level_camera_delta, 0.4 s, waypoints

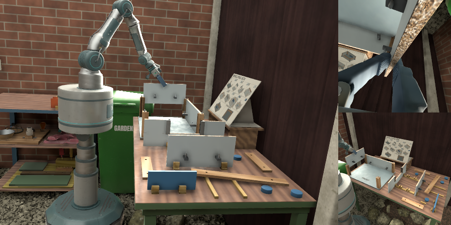R -13 287 2109, 64 76 9, -13 0 99, 11. Base. Camera 1312, 2 23 97, 100 -7 0

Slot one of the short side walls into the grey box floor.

R502565499500500502490 B500500500
